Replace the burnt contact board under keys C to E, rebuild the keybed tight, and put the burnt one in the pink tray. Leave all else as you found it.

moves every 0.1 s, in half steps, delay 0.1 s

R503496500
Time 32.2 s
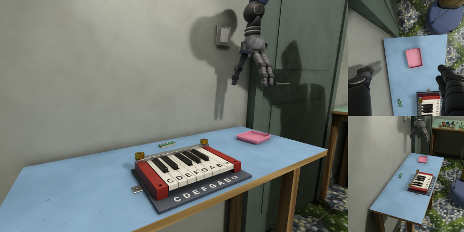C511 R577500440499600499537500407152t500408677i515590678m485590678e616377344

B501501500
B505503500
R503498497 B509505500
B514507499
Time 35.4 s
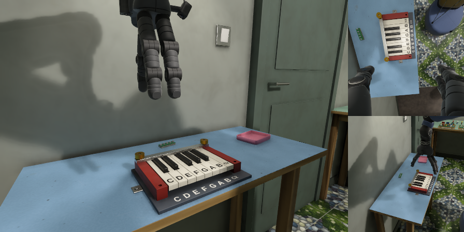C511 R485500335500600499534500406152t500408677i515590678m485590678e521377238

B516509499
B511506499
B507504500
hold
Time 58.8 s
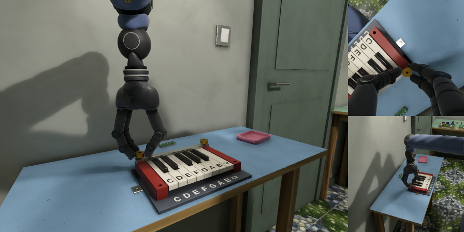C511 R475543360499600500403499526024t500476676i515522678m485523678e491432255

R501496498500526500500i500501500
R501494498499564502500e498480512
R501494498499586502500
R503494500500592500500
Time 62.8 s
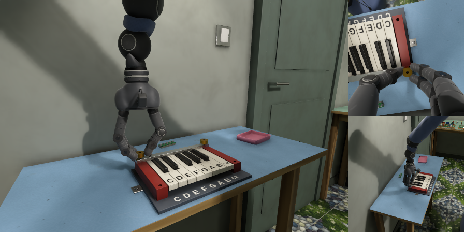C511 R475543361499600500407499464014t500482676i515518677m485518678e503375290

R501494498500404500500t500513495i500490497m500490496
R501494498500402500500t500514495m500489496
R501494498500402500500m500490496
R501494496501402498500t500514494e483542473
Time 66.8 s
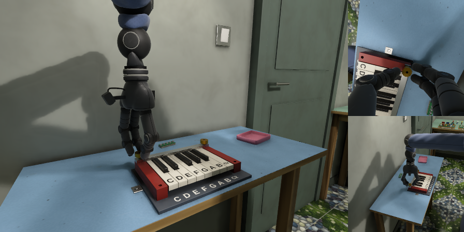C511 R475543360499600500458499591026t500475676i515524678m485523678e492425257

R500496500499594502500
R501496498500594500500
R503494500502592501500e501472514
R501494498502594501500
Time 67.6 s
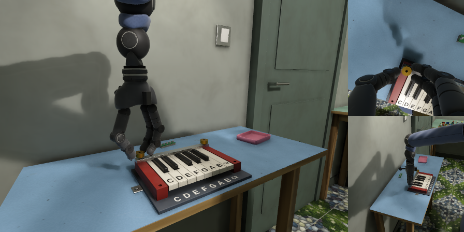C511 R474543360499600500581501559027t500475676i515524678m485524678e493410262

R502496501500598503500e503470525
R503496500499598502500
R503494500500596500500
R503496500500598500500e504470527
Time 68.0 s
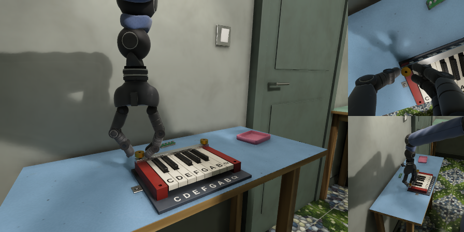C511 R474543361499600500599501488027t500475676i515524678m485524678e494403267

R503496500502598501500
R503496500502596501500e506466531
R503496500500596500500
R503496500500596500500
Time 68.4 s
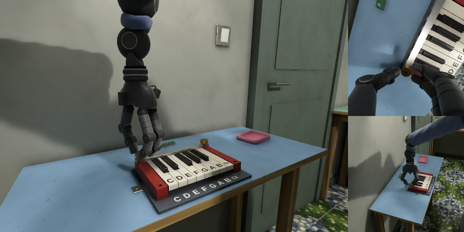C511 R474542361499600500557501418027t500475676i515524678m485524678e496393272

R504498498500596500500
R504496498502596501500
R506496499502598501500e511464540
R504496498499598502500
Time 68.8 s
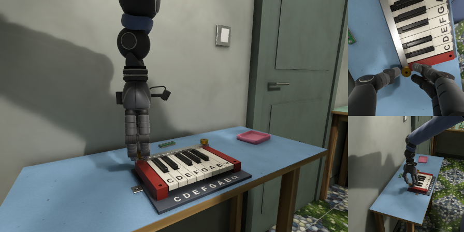C511 R474543361499600500496500400027t500475676i515524678m485524678e498385278

R504498498499598502500
R503500500500596500500
R503498500500598500500t500504500i500496500m500496500
R503498497502598501500
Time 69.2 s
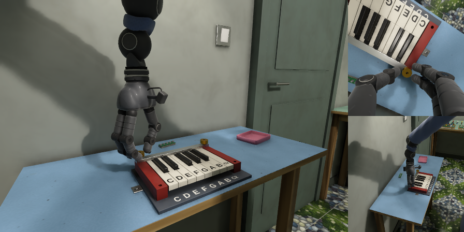C511 R475543361499600500422499437026t500475676i515523678m485524678e501378287

R503498497502590501500i500496500m500496500
R504498498500554500500t500504500i500496500m500496500
R503498500500518500500t500504500i500496500m500496500
Rt500504500i500501500m500501500
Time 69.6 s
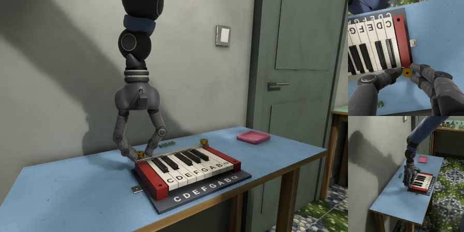C511 R475543360499600500403499476017t500480676i515519678m485520678e503374291

Rt500501499i500499499m500499499
R503496500500492500500t500505497i500496498m500495498
R501496498500458500500t500509496i500491497m500491497
R501496498500422500500t500510496i500491497m500491497
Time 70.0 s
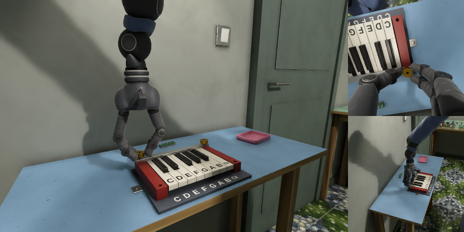C511 R475543361499600500405499469016t500481676i515519677m485519678e502375289

R501496498500406500500e482538475
R501496498500404500500t500509497i500494498
R501494498500402500500
R501496498500402500500m500494498
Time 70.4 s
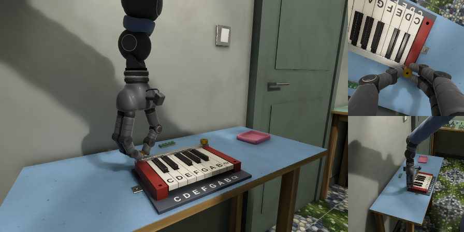C511 R475543361499600500448500415013t500482675i515517677m485518677e499383281

R503494497500404500500
R503494497501402498500e486538479
R503496497501402498500
R504496495500404500500
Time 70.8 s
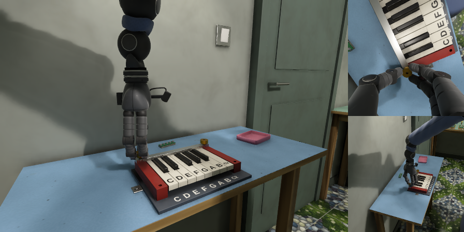C511 R474543361499600501521501402013t500481676i515516677m485517677e497391274

R504496495498402499500
R504494495498402499500
R504496495500402500500
R504496495500402500500e490542484
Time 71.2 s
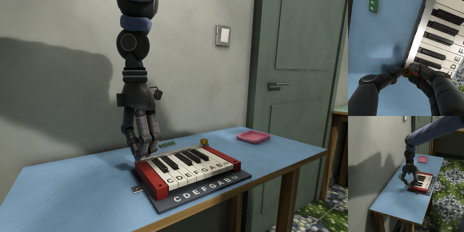C511 R474543361499600500587501450013t500481676i515516677m485517677e494400268

R504494495500402500500
R505496497498402499500
R505496497501402498500t500511496i500496499
R507496495501402498500e493538487
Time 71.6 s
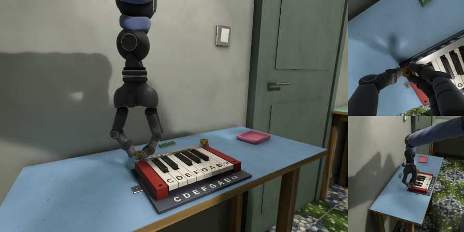C511 R474543360499600500597501523013t500481676i515516677m485517677e493409263

R505494497500404500500
R507496498498402499500
R507498498500404497500
R507498498501404498500e494538498
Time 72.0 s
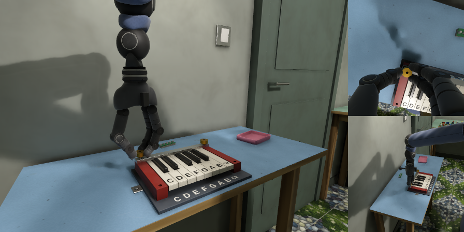C511 R474543360499600500563501578013t500482676i515516677m485517677e492416260

R507496498500404500500
R507496501500406500500
R506496499500406500500
R506496499500408497500
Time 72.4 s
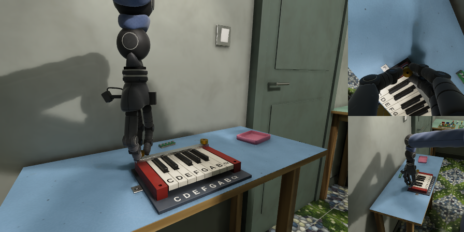C511 R474543360498600500486500599013t500482676i515517677m485518677e492423257

R506494502501408498500e496530502
R504494501500408500500
R504494501500406500500
R503494500501406498500
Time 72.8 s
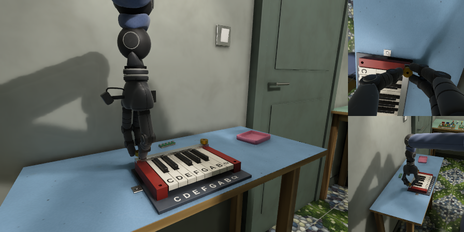C511 R475543360499600500431499572013t500482676i515517677m485518677e491430256

R503494500501410498500e498522506
R503496500498438499500
hold
Rt500508496m500494498
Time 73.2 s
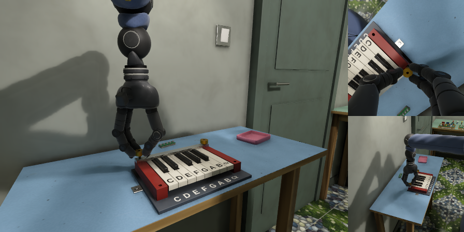C511 R475543360499600500403499526013t500482676i515517677m485518677e491432256

Rt500506498i500497499m500496499
R501496498502500501500
R501488498
R501478498e500474513
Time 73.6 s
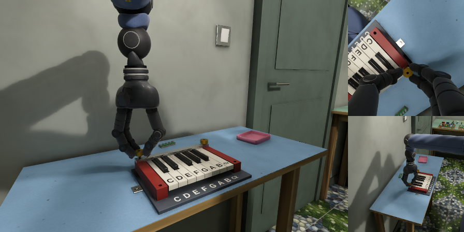C511 R475542360499600500403499526013t500482676i515517677m485518678e491432255

R496470499500508500500t500507497i500496498m500494498e502442517
R486468499500522500500m500495498e504430521
R464474497500544500500m500494498e503444518
R444488496502564501500t500506498i500496499e502466517
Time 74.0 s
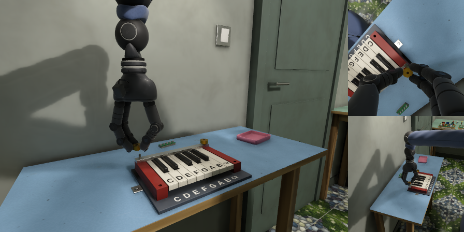C511 R470536360499600500410499543013t500482676i515517677m485519678e492418258

R433496494502574501500t500507497i500495499e499480520
R430496494502578501500t500508497i500494499m500493498e498480524
R433494494502578501500t500509496i500493498m500492497e498476532
R433494494502578501500e497478536
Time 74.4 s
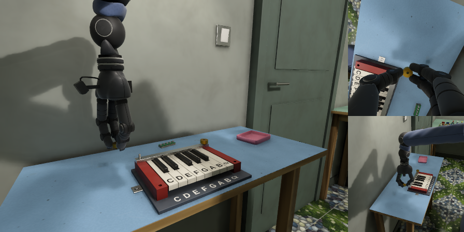C511 R455536359500600501448499586013t500483675i515517678m485519678e493412263

R431496493500580503500e496480543
R431498493500582503500e497478544
R431496496502582501500e496480549
R430494494503582503500e497482552
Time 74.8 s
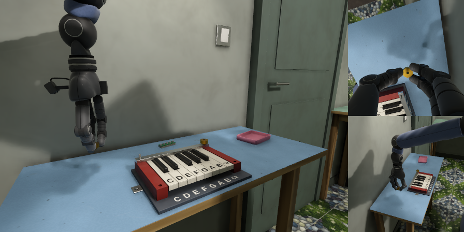C511 R441536358501600500500500600013t500483675i515517678m485518677e492405271

R430500494502582504500e496486559
R430508494502580504500e495494563
R440522495502570501500
R463548495500546503500
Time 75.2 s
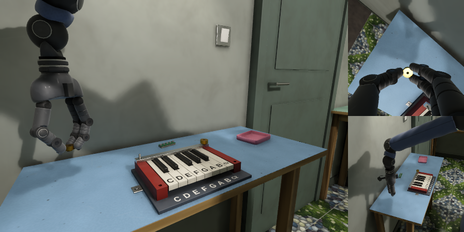C511 R423539356501600501562499578013t500483675i515517678m485518677e492403283

R484564497500522503500
R498560499500508503500
R501544498
R504528498
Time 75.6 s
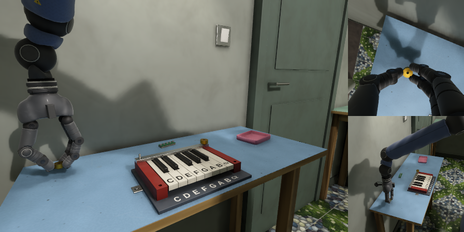C511 R420551356500600500570499571013t500483675i515517678m485518677e489411286

R504512498t500505498i500496498m500495498
Rt500501500i500499500m500499500
Rt500499500i500501500m500501500
Rt500497500i500503500m500503500
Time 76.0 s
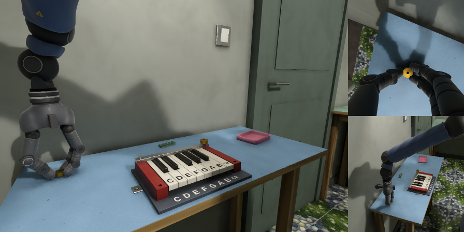C511 R420554356500600500570500571014t500482675i515518678m485519678e489413286

Rt500496500i500504500m500504500
Rt500493500i500507500m500506500
Rt500491501i500508500m500507500
Rt500491502i500508501m500507501
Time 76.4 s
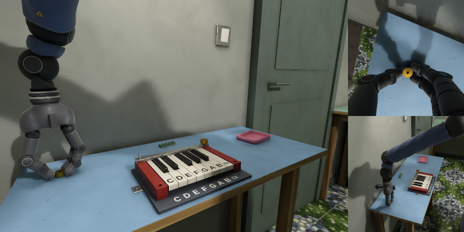C511 R420554356500600500570500571022t500478675i515522677m485523677e489413286

R503492500t500492502m500506501
R503480500t500492502i500501500m500501500
R504460498t500497501i500499500m500498500
R503434497t500502500i500498500e508462509
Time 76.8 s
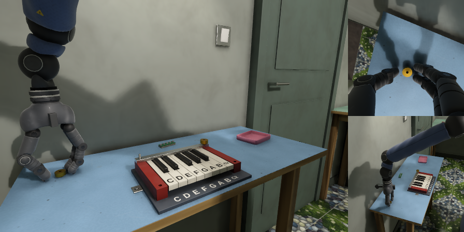C511 R421552356500600500570500571037t500469677i515528678m485528678e490410285

R504422498500504500500
R516432503500514500500
R532454508501532498500
R553476515500562500500t500501500
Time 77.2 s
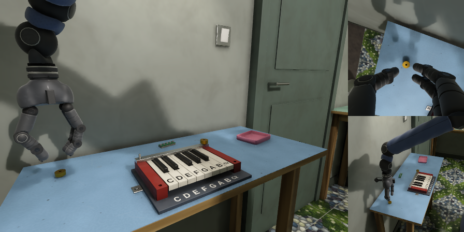C511 R423538357499600500576500565032t500472677i515526678m485526678e493398284

R573492521500586500500
R589494526502600501500e519446534
R595494526502606501500e523442542
R596494524500608500500e523446547
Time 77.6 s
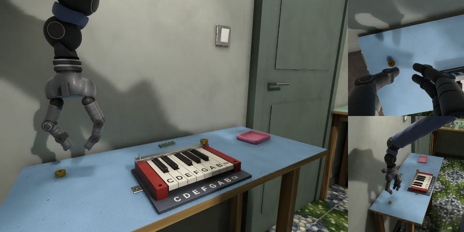C511 R439536362499600500600501503031t500472677i515526678m485526678e498384289

R596496524501608498500e524450550
R597498527501610498500e525452554
R595498526501608498500e527454558
R595496526501608498500e531456564
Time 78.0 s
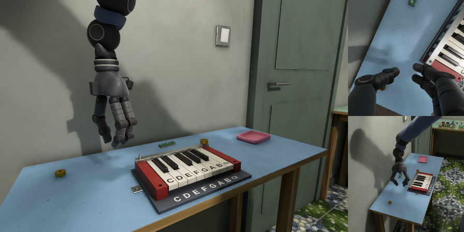C511 R460536368499600500569500428031t500472677i515526678m485526678e505371300

R595496526501610498500e533458568
R595496526501608498500e534462569
R596496524501608498500e536464570
R595496526503608500500e537468572
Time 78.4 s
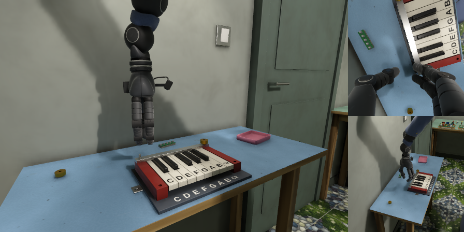C511 R481536374500600499493499400031t500472677i515526678m485526678e514360315

R597496527503610500500
R598498526500610500500
R595498523500608500500
R595496526501608498500e547480575
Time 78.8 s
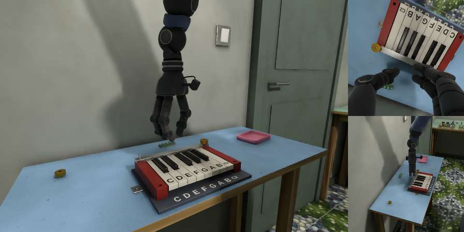C511 R504536381499600499415499448031t500472677i515526678m485526678e525352331

R589496524501604498500
R579496520501590498500
R558498514501568498500
R535504508501538498500
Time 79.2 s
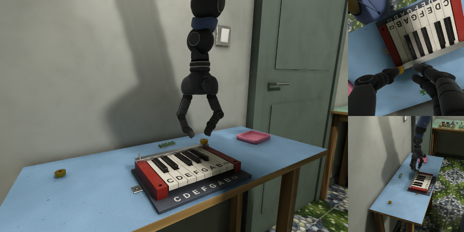C511 R521536386499600500401499513031t500472677i515526678m485526678e534348343

R516506503500516500500
hold
R503498500
hold
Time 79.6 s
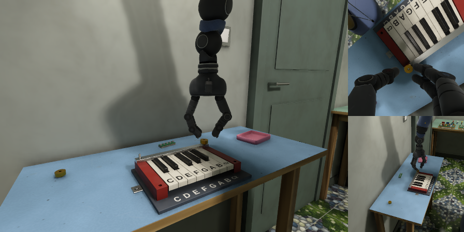C511 R523538387499600500402499520031t500472677i515526678m485526678e534348345

hold
R498498499500512500500e500508513
R494504501501524498500
R496514502503520500500
